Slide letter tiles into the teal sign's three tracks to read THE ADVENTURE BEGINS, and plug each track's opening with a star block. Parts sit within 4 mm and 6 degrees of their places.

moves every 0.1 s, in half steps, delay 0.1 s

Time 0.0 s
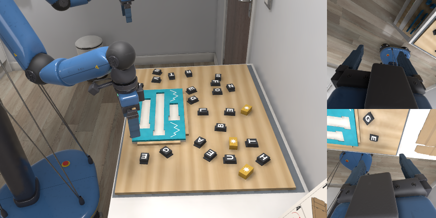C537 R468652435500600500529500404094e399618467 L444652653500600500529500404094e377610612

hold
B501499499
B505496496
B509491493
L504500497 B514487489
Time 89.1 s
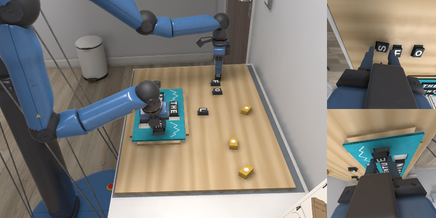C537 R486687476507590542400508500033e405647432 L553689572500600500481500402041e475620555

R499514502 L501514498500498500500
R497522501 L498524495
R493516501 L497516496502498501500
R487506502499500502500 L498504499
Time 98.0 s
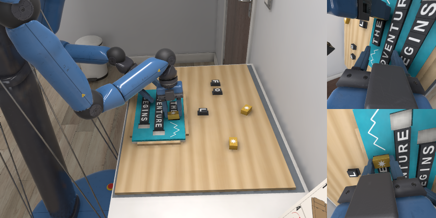C537 R499692496508599487400509501043e433643452 L485685520568571480427568493059e369636554

R501504510511498513500
R503508506519500506500
R503510504518500501500
R502512501512500500511
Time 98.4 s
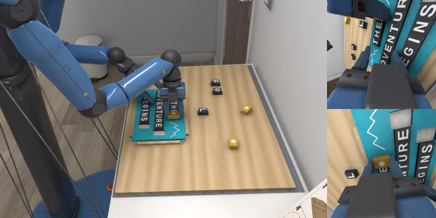C537 R500692496500600493400500501043e436642453 L485685520568571480427568494059e369636554

R502508501507500499500
hold
R501500503503500499500
hold
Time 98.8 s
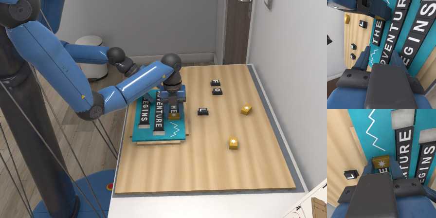C537 R500694496500600498400500501043e435643451 L485685520568571480427568493059e369636554

R500496500
R498490499
R500480500
R504472497500498500505 L503500499
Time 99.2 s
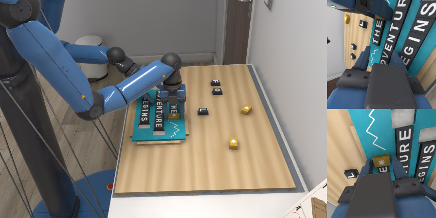C537 R500693496500600499400500501054e435643451 L485685521568571480427568493059e369636554

R515474490500488500500 L518498496496496503500
R531480476500474500500 L538498493492492507500
R565490453500450500500 L576500487485486515500
R591498434499428502500 L608502482479480521500
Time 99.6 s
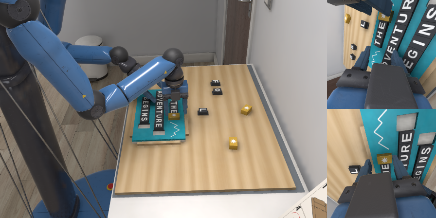C537 R503688494501600499400501491059e437642451 L489685520567572480426566489059e373638552

R603502424499418502500 L623502479478476524500
R606500424500416500500 L623502479477474526500
R603498424500416500500 L622500478478474524500
R601498425500416500500 L621498480479474525500
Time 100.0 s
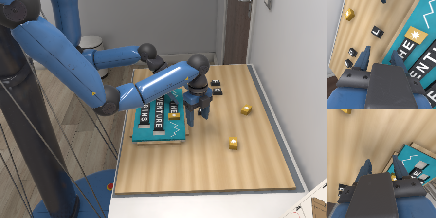C537 R525688478500600500422500437059e450637449 L515686515557579478420549466059e403647543

R598498426500420500500 L619498479479474525500
R592498432501424498500 L621500480482472524500
R569502449499442497500 L621500480482472524500
R542506469498466499500 L619498479485472524500
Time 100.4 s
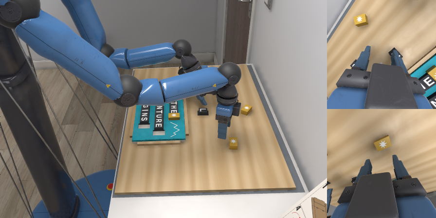C537 R546687462499600500472500404059e468627446 L542686511546585476422526443059e436644538

R518504487498484499500 L605498483486474522500
L593498485488478518500
L577502488491482516500
L556506490494486511500
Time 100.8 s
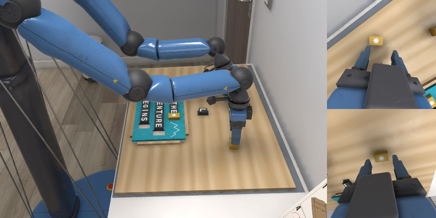C537 R552689458500600500488500401059e473622445 L566686507536590474432506427059e465629534

R500500500 L533508493496490507500
hold
hold
hold
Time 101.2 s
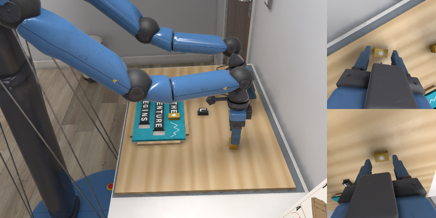C537 R552689458500600500488500401059e473622445 L574687505532591474437499422059e478618532

L500500500
hold
hold
R498514499
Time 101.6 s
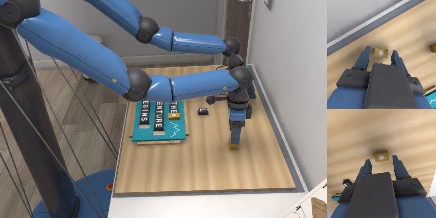C537 R552688458500600499488499401059e473622445 L574687505533591474437500422059e477618532

R497528501502502501500
R497532501
R499528502
R500518500
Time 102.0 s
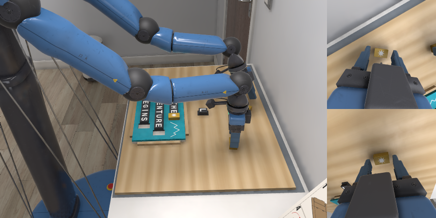C537 R551693458499600500487500401059e474622445 L574687505533591474437500422059e477618532

R500508500501500498477
hold
hold
hold
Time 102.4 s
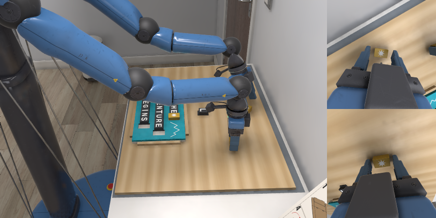C537 R551696458500600501487501401059e474622445 L574687505533591474437500422059e477618532

R500500500
hold
hold
R500500500498500499491
hold
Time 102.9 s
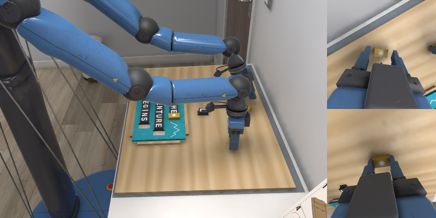C537 R551696458500600501487501401043e474622445 L574687505533591474437500422059e477618532

R500500500500500500500
hold
R500498500
R500494500
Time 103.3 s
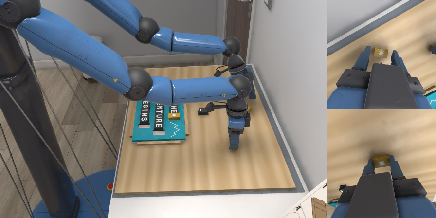C537 R551696458500600500487500401043e474622445 L574687505533591474437500422059e477618532

R500484500
R496472500500498500500
R482460504500490500500
R465454510497476501500
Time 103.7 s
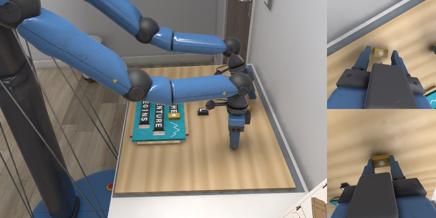C537 R551693458500600500487500401043e473623445 L574687505533591474437500422059e477618532

R434466516496452500500
R405482523494430499500
R392494527492420498500
R391498529491420500500
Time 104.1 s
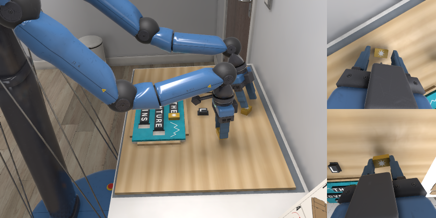C537 R538686462502600498521497402043e459633445 L574688505532591474437500422059e477618532

R390500526492420502500
R392500527491420504500
R392502527489420503500
R392502525489420503500
